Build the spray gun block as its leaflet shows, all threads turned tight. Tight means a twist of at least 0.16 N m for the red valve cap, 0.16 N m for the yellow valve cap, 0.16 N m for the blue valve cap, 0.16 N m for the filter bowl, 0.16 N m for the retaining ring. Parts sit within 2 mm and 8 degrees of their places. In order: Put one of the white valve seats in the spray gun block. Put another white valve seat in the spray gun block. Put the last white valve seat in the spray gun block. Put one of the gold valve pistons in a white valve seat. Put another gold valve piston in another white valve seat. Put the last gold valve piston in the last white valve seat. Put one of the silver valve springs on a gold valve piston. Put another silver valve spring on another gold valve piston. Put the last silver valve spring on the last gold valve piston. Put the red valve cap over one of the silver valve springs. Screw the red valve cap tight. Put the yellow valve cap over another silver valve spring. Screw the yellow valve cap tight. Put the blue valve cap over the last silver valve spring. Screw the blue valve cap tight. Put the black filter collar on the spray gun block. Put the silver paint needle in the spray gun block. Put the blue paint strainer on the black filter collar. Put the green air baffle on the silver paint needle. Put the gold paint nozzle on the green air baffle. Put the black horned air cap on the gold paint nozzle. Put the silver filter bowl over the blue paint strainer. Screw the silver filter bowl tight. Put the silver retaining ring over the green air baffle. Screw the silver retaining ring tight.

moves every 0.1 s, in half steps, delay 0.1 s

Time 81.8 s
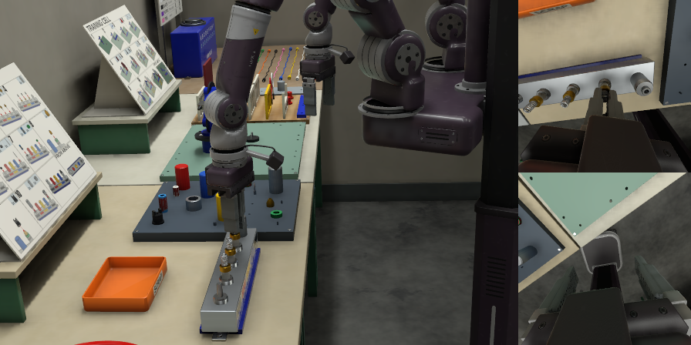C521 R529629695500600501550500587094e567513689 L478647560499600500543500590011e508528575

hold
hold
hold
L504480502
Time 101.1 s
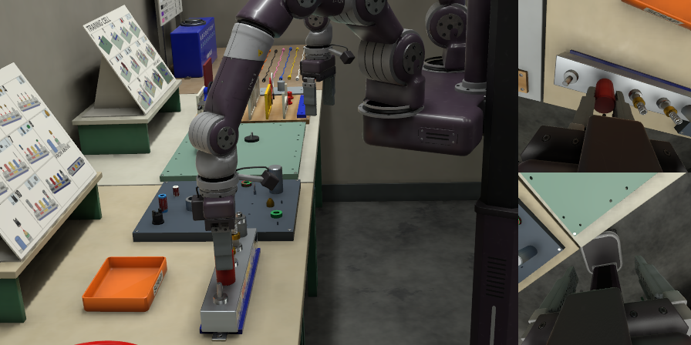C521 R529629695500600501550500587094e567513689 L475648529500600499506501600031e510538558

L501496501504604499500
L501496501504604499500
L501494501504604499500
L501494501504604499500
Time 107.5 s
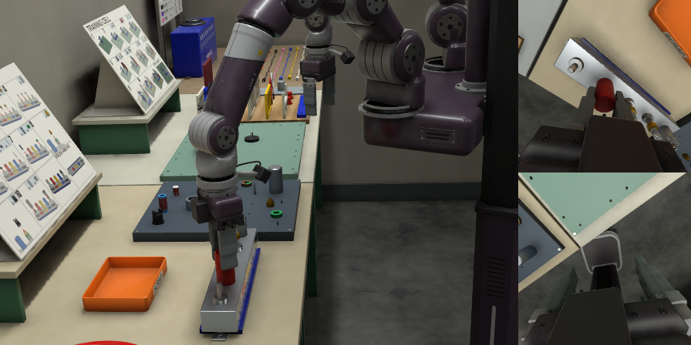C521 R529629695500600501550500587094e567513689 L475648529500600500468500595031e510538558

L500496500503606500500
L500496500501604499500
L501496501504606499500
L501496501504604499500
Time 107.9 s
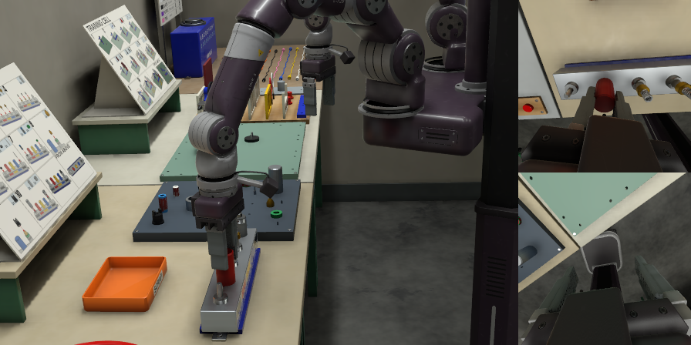C521 R529629695500600501550500587094e567513689 L475648528500600500552500585031e510538558

L501496501503604497500
L501496501503604497500
L501496501503606497500
L501496501503604497500
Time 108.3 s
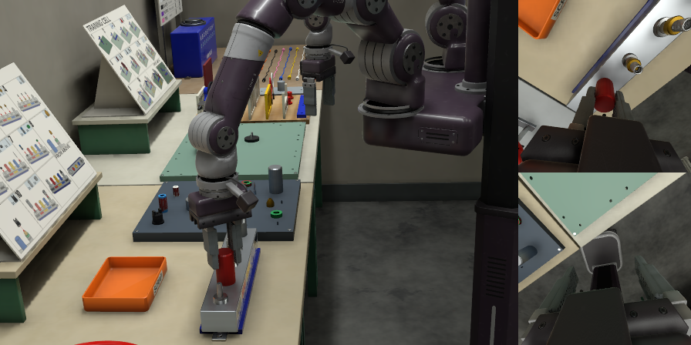C521 R529629695500600501550500587094e567513689 L475648528500600499594500535031e510538558

L501496501503606497500
L501496501503602497500
L501496501503582497500
L501496501503560497500
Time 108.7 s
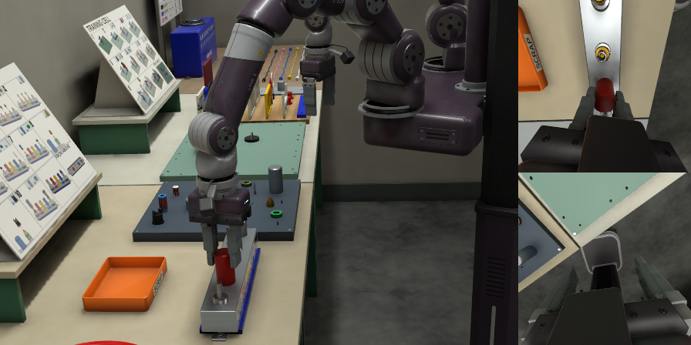C521 R529629695500600501550500587094e567513689 L475648528500600500592500462031e510538558

L501496501503534497500
hold
hold
hold
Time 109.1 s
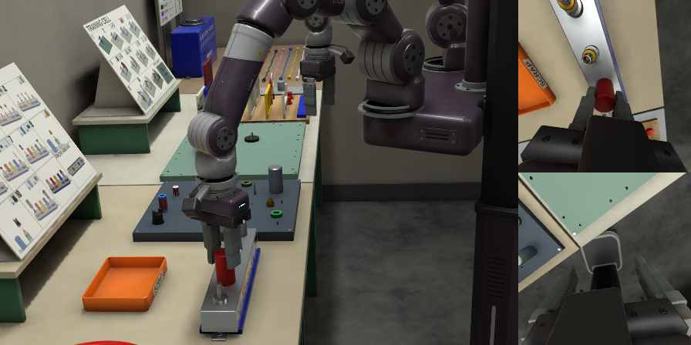C521 R529629695500600501550500587094e567513689 L475648528500600500582500443031e510538558

L501496501501500499510
L501496501501500499509
hold
hold
L504498502499482499500
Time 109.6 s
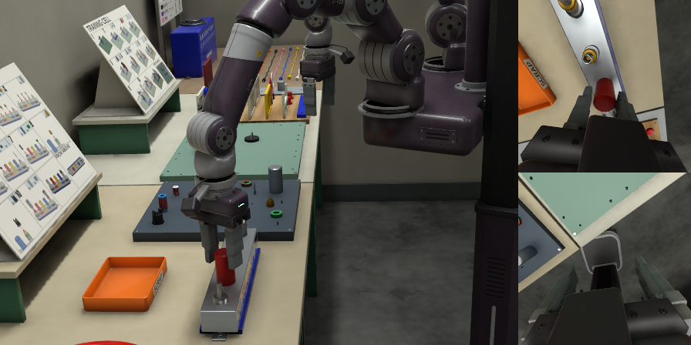C521 R529629695500600501550500587094e567513689 L475648529501600501582500443040e509538558

L504496502499452499500
L503496500500422500500
L501498501499402501500
L501498501497392500500
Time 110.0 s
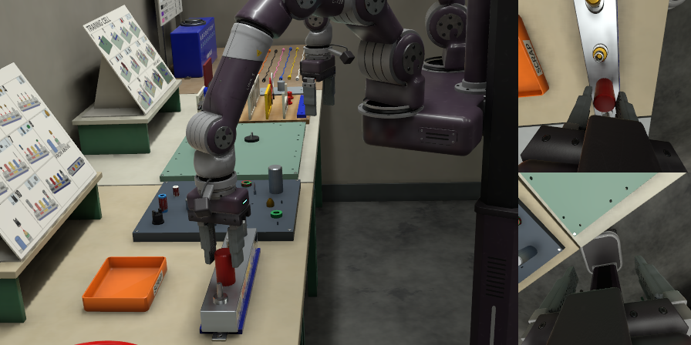C521 R529629695500600501550500587094e567513689 L475648529501600501596499472040e510538558

L501498501499390499500
L503498500499390499500
L503498500499390499500
L503498500497390500500
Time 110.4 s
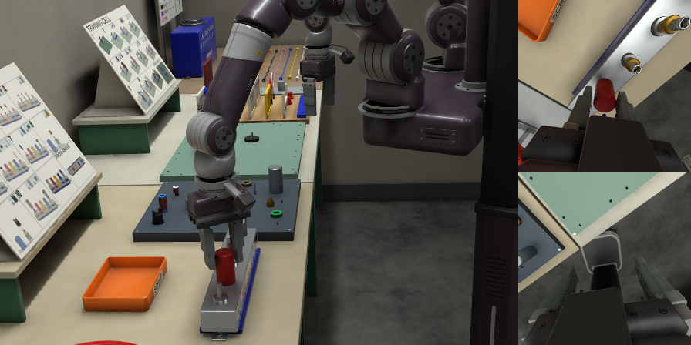C521 R529629695500600501550500587094e567513689 L475648529501600501587499550040e509538558

L501498501497390500500
L503498503499388501500
L503498500500388500500
L503498500500390500500
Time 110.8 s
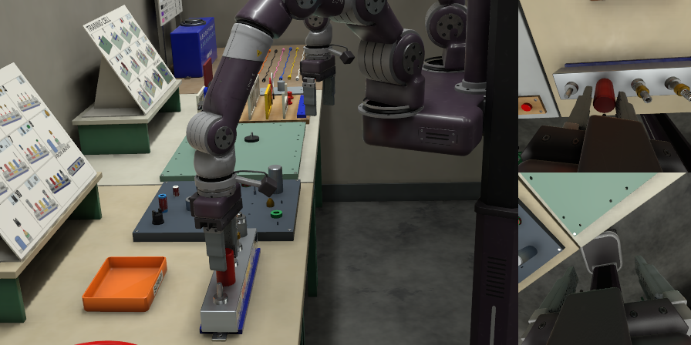C521 R529629695500600501550500587094e567513689 L475648529500600500523500597040e510538558

L501498501499388499500
L501496501499390499500
L503496500497388500500
L503498500497388500500
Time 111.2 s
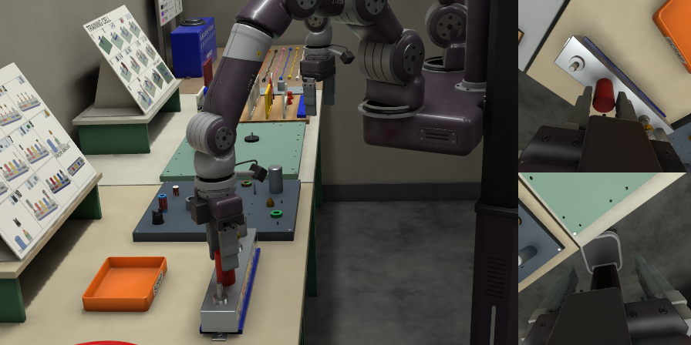C521 R529629695500600501550500587094e567513689 L475648528501600500436500577040e510538558

L503498503499388501500
L501498501499390501500
L503498500500390500500
L503498500500402500500
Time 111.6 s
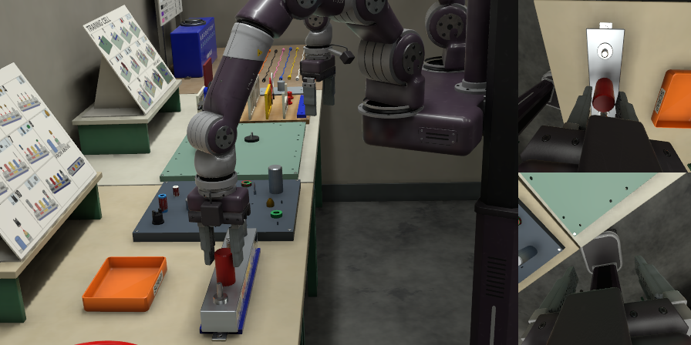C521 R529629695500600501550500587094e567513689 L475648529500600500401500516040e510538558

L503498500497422500500
L501498501497450500500
L501496501500480500500
hold
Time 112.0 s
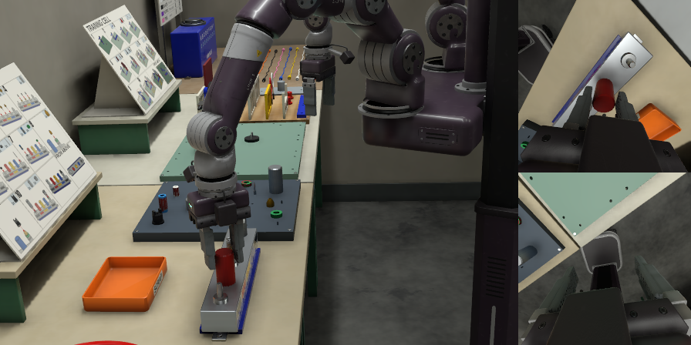C521 R529629695500600501550500587094e567513689 L475648529501600500409500459040e509538558

L503498500
L503498500500500500460
hold
hold
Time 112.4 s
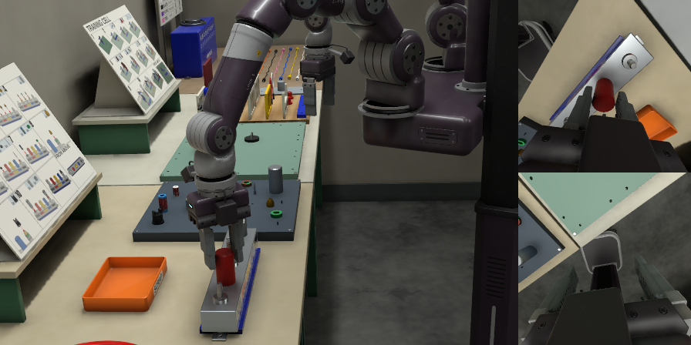C521 R529629695500600501550500587094e567513689 L475648528501600500410501457038e510538558

hold
L501498501499516501500
L501498501500544503500
L501498501501572501500
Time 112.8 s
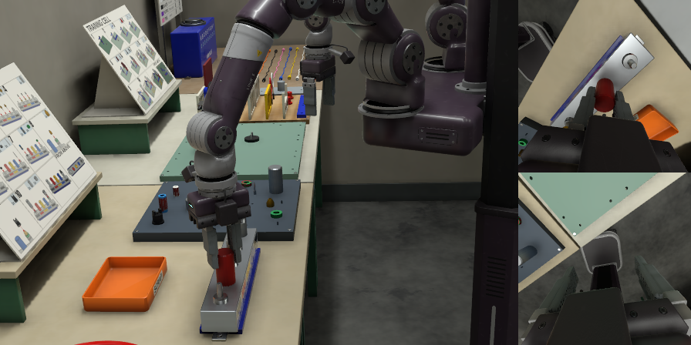C521 R529629695500600501550500587094e567513689 L475648529501600500408501461031e510538558

L501498501501590501500
L501498501501602501500
L501498501503604500500
L501498501503602500500
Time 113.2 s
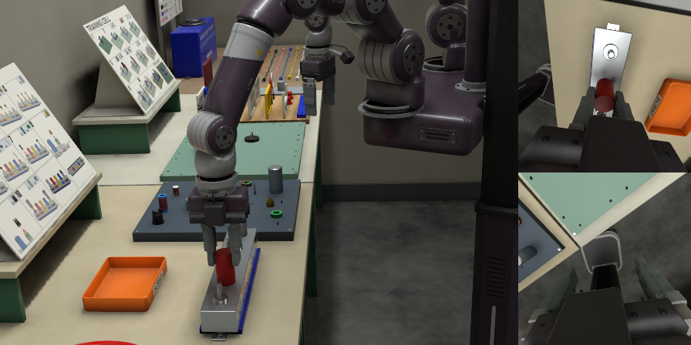C521 R529629695500600501550500587094e567513689 L475648529501600499403501523031e510538558

L501498501503602500500
L501498501503604500500
L501498501503604500500
L501498501503604500500
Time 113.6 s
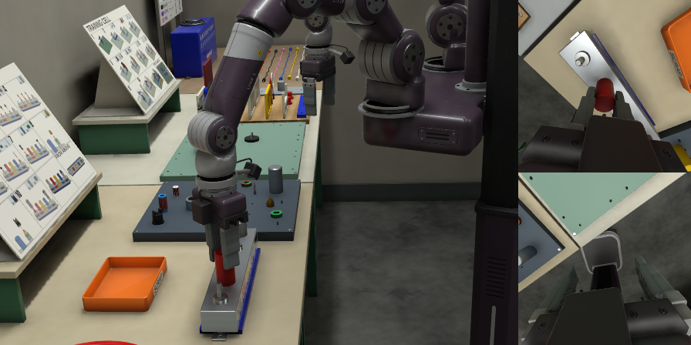C521 R529629695500600501550500587094e567513689 L475648529500600499445501584031e510538558

L501498501504604499500
L501498501504604499500
L501496501503602500500
L501496501503604500500
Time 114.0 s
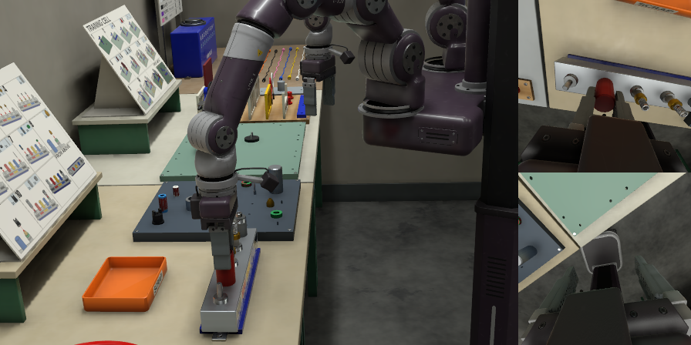C521 R529629695500600501550500587094e567513689 L475648529500600499519501598031e510538558

L501496501504604499500
L501496501504604499500
L501496501504604499500
L501496501504602499500
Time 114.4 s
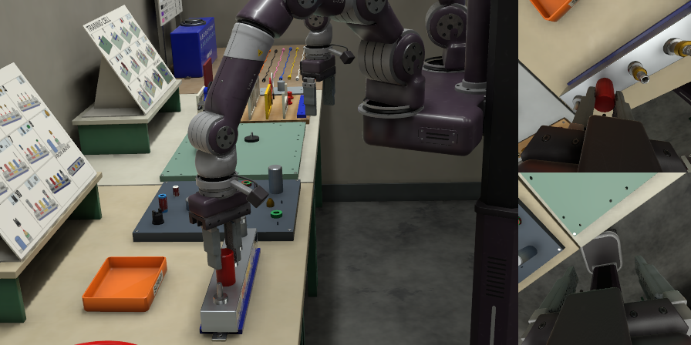C521 R529629695500600501550500587094e567513689 L475648529500600499582501557031e510538558

L501496501504602499500
L501496501503592497500
L501496501503572497500
L501496501501548499500
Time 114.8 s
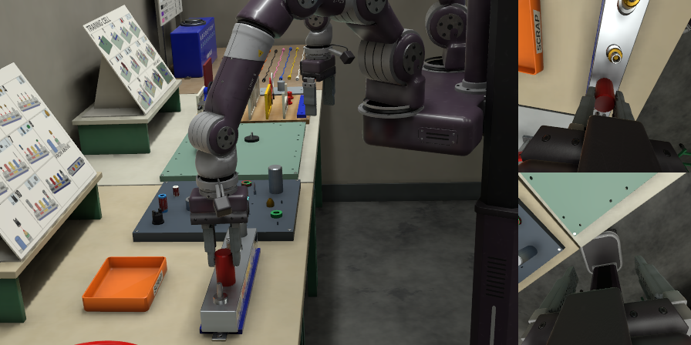C521 R529629695500600501550500587094e567513689 L475648529500600500598500483031e510538558

hold
L501496499
hold
hold
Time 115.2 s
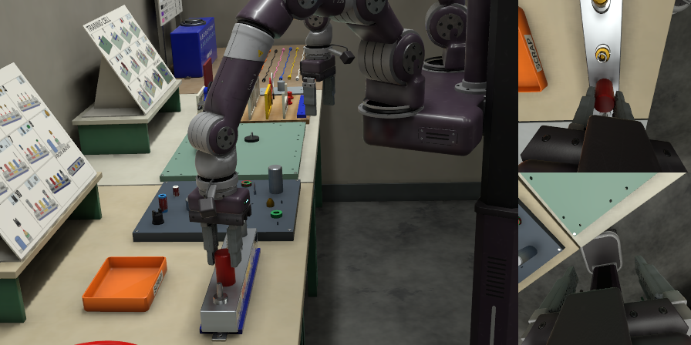C521 R529629695500600501550500587094e567513689 L475648529500600500595500470031e510538558

L501496499499504499513
hold
hold
hold
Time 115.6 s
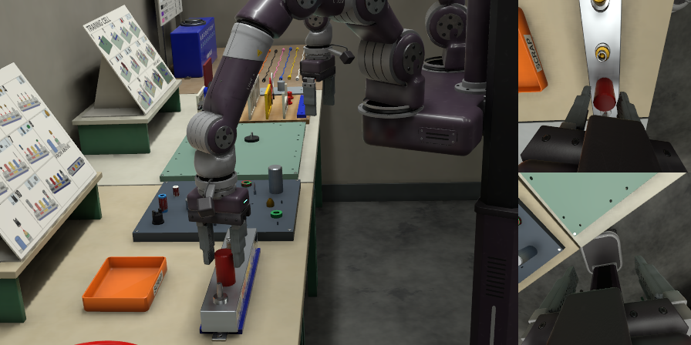C521 R529629695500600501550500587094e567513689 L475648528501600500595499468044e510538558

hold
hold
L501482501
L501464501
L502454509500496500500
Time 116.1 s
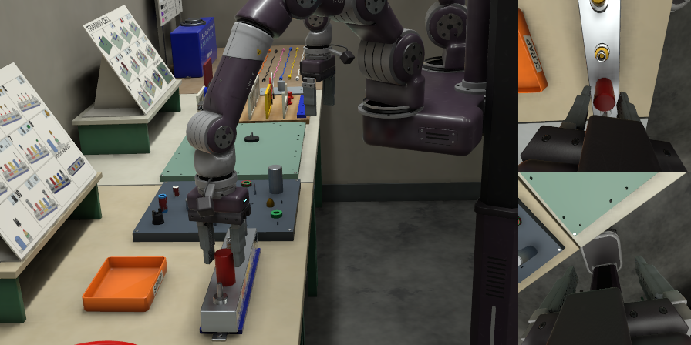C521 R529629695500600501550500587094e567513689 L475647529501600500595499468044e510538558

L503454524500488500500
L500464557500468500500
L498478585500444500505
L498490599500426500500
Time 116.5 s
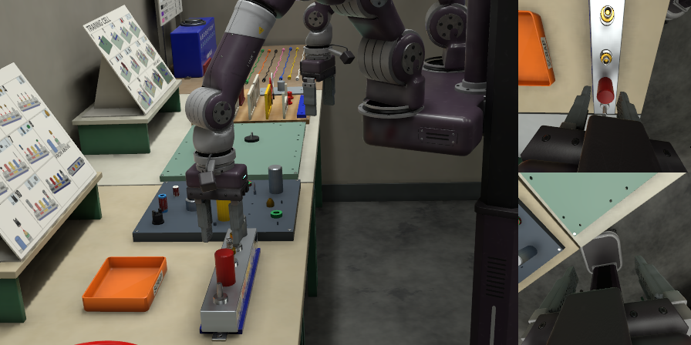C521 R529629695500600501550500587094e567513689 L475638534501600500598499479044e512530564

L498496602500416500500
L498500599501412501500
L498502593501410501500
L498502588501408499500
